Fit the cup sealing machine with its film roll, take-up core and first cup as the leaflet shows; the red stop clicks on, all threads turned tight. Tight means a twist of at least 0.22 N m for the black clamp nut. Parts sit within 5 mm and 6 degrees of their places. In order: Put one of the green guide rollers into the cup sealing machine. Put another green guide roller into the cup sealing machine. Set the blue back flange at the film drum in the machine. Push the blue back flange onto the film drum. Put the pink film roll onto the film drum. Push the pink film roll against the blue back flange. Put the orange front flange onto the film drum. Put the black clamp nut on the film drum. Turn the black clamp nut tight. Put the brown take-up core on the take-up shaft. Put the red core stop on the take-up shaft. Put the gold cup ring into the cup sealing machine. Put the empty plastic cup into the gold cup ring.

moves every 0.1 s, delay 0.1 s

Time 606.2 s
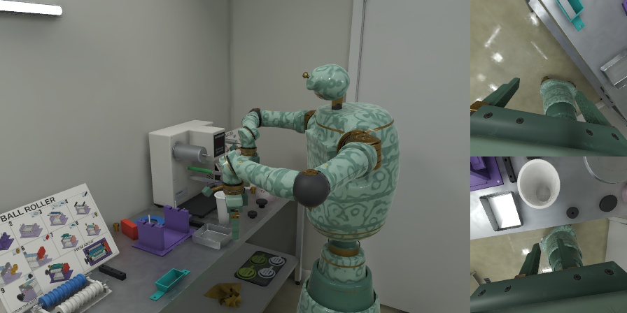C517 R509644618500600500544500590033e522584691 L494644516500600500490500599110e545588465

B527526511
B528527512
B528527512
B528527512
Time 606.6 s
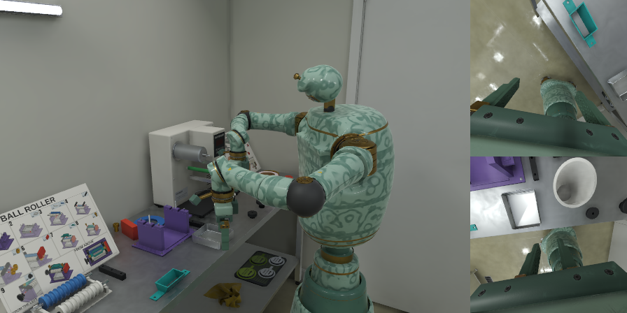C517 R498644602500600500541500591033e509584676 L487644499500600500486500599110e538588450

B528528512
B528528512
B528528512
B528527512
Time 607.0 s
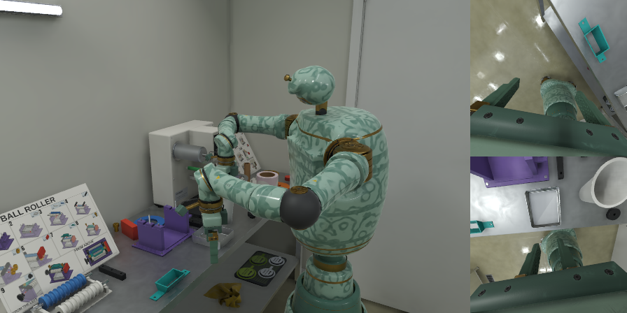C517 R487644585500600500537500593033e495584659 L479644482500600500483500599110e533588435

B527527512
B527526511
B526525511
B525525511
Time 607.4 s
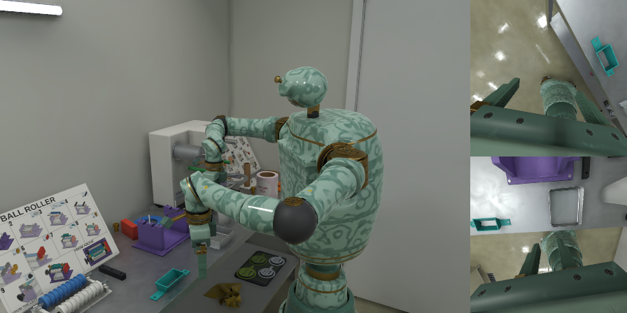C517 R477644569500600500534500594033e482584643 L472644466500600500480500598110e527588420

B524524510
B523522510
B522521509
B520520509
